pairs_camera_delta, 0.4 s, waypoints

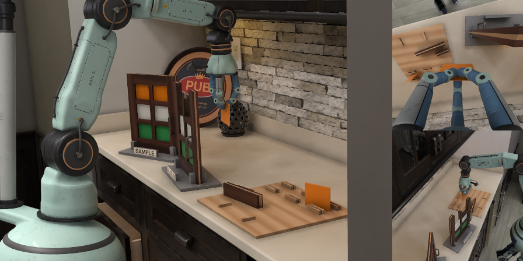R 81 -78 1928, 5 98 22, 28 -22 93, 3, tips 0 -9 146, 7 3 147, -10 6 147. Base. Camera 615, -5 -97 -22

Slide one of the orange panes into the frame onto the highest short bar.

position x=-83 y=-121 z=+59 rotation rx=-0.3 ry=-1.0 rz=+0.0 grip=-3 thumb thumb_x=+0 thumb_y=+2 thumb_z=-1 index index_x=-4 index_y=-1 index_z=-2 middle middle_x=+5 middle_y=-3 middle_z=-3 | base forward=+0 left=+0 turn_left=+0.0
